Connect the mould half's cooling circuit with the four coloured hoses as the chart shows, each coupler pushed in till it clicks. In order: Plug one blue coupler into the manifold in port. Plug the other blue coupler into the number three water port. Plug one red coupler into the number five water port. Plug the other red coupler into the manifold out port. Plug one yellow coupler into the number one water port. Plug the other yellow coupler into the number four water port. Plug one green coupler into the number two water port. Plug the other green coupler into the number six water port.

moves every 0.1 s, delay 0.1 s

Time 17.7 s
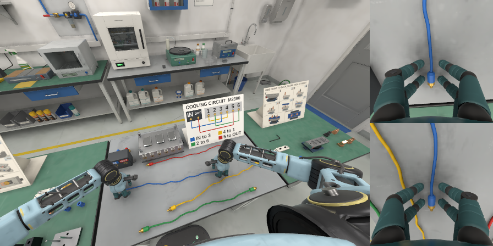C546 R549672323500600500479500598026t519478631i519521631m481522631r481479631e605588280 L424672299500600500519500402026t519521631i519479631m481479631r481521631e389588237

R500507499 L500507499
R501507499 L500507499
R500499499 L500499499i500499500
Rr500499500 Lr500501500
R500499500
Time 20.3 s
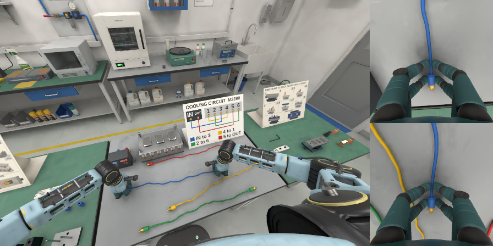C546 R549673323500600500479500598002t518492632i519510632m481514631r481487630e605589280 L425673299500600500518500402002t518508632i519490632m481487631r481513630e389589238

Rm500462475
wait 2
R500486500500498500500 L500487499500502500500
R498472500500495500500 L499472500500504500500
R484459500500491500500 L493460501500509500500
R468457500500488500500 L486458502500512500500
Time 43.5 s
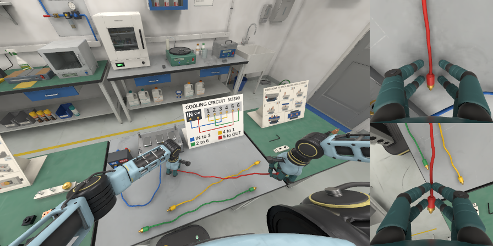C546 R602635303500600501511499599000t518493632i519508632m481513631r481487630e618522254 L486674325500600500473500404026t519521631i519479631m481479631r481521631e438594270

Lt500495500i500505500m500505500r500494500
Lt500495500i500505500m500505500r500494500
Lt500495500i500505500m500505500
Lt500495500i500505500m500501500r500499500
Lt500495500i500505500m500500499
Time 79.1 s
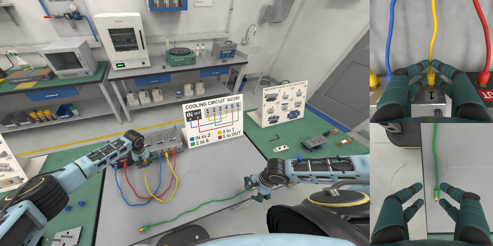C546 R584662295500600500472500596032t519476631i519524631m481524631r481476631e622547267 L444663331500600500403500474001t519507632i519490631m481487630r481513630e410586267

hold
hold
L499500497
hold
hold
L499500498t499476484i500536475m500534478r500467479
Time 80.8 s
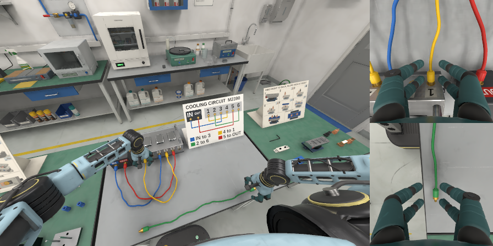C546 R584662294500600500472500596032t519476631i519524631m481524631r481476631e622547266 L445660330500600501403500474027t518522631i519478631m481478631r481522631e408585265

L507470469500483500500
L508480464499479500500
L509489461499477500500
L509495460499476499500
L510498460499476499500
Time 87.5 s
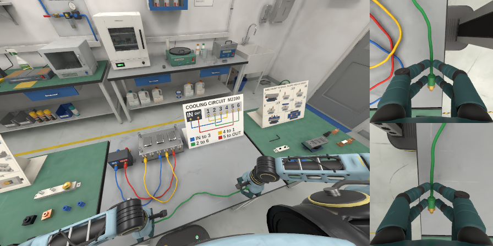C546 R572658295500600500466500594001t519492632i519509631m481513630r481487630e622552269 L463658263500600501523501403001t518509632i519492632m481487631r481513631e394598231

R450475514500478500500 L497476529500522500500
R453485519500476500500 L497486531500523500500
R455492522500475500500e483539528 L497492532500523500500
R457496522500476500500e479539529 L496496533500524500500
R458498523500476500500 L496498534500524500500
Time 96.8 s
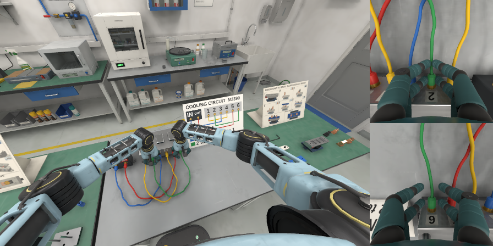C546 R496663345500600500405500470026t518479631i519521631m481521631r481479631e558588307 L456663333501600499405500470000t519508632i519492632m481487631r481513631e419586270

hold
hold
hold
hold
L500500497
hold
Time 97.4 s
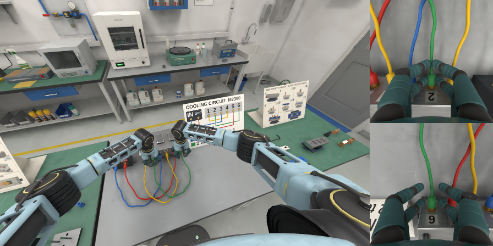C546 R496663345500600500405500470026t518479631i519521631m481521631r481479631e559588306 L456663332500600500405500470000t519508632i519492632m481487631r481513631e417586269

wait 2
R500486498 L500500499t500475484i500535474m500534478r500464477
R502472498501500500500t500494500i500507500m500506500r500494500 L500500500t500489492i500518488m500519490r500480489
R507456499506500502500t500493500m500507500r500493500 Lt500506498i500496498m500499499r500500498
R514449499511500503500 Lt500512500i500487500m500492501r500508500
R521450500516500504500 Lt500513500i500485500m500491500r500508500
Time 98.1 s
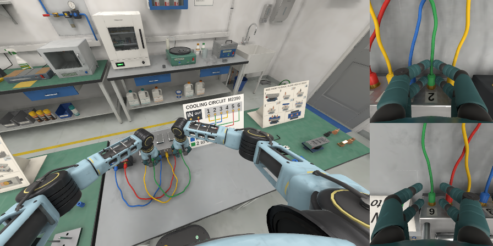C546 R496656345500600502405500470034t518474631i519525631m481525631r481475631e562586307 L456663332500600500405500470002t519510630i519491631m481486631r481514631e418586269

R526456499520500505500 Lt500510501i500488501m500491501r500508501
R529462499522500506500 L500499499t500503500i500495500m500496500r500503500
R529467498522500506500 L500497499m500499500
R529470498522500506500 L500486499m500501500e495491502
R529472499522500506500 L498472498501500500500t500506500i500494500m500494500r500506500
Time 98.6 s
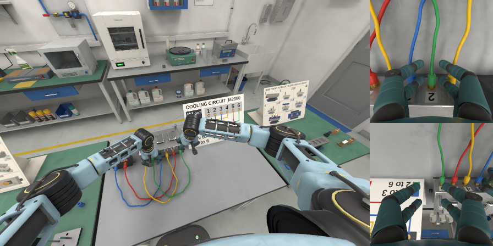C546 R506639345492596528405501470040t518472631i519528631m481528631r481472631e582580305 L456663332500600499405500470027t519522631i519478631m481478631r481522631e418586269

R529472499523500506500 L491457495505500502500
R527473499522500506500 L482449490510500503500t500506500r500506500
R523477498519500505500 L473450485516500504500i500497500
R517482498515500504500 L466456482520500505500
R510489499510500503500 L463463480522500506500
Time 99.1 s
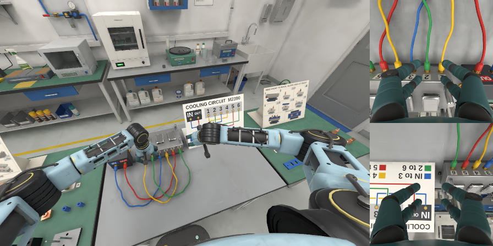C546 R517628346485582555404502471040t518472631i519528631m481528631r481472631e599575296 L451648331498600509405501470039t519528631i519473631m481472631r481527631e406580266

R505494499 L462468480522500506500
L462471480522500506500
L462472480522500507500
L462473480523500507500
L464473480522500507500
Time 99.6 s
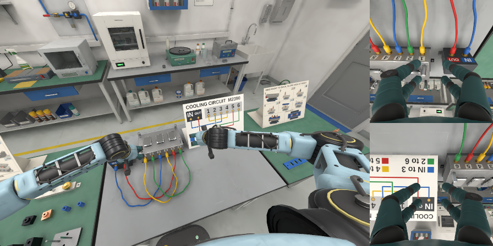C546 R520625346483577562404502471040t518472631i519528631m481528631r481472631e603573293 L436634324490591539405502470040t519528631i519472631m481472631r481528631e388575249

L469477483519500505500
L476481486515500504500
L485489491510500503500
L493494496
hold
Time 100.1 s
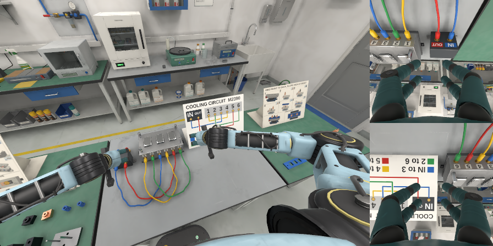C546 R520625346483577562404502471040t518472631i519528631m481528631r481472631e603573294 L424625319484578561404503471040t519528631i519472631m481472631r481528631e379570233

hold
hold
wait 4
R500499498
hold
hold
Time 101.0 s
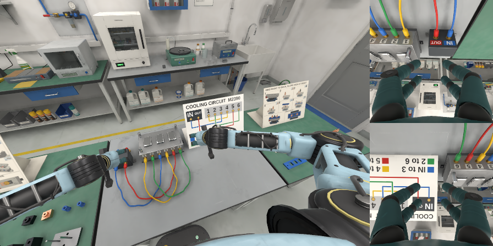C546 R520625346483577562404502471040t518472631i519528631m481528631r481472631e603573294 L424625318483577562404502471040t519528631i519472631m481472631r481528631e379570232

hold
R501500499
hold
hold
hold
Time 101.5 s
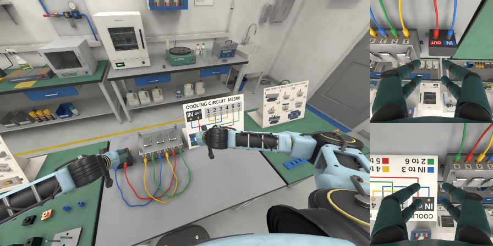C546 R520625346483577562404502471040t518472631i519528631m481528631r481472631e603573294 L424625318483577562404502471040t519528631i519472631m481472631r481528631e379570232

hold
hold
hold
hold
hold
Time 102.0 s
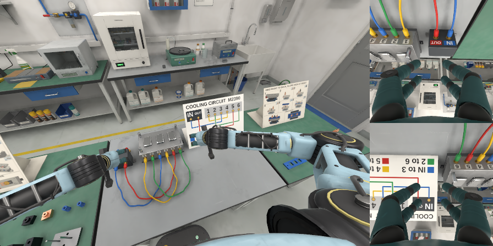C546 R520625346483577562404502471040t518472631i519528631m481528631r481472631e603573294 L424625318483577562404502471040t519528631i519472631m481472631r481528631e379570232

done
